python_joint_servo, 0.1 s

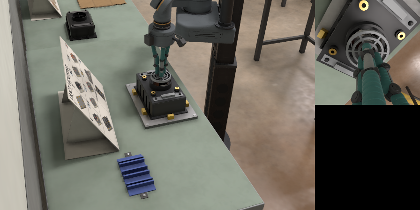R joints -11 -79 41 75 -21 75 57, 207 470 152, -1 0 -100, 21 -98 0, 14. Torso joints 828. Base. Camera 160 1778 998, 3 -79 -61, -100 -6 2
arm.servo_j([-0.200, -1.381, 0.716, 1.316, -0.359, 1.310, 0.996])
arm.gripper.move(0.014)
torso.move(0.828)
base.move(0.000, 0.000, 0.000)

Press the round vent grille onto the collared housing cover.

arm.servo_j([-0.181, -1.408, 0.727, 1.331, -0.357, 1.269, 1.033])
arm.gripper.move(0.008)
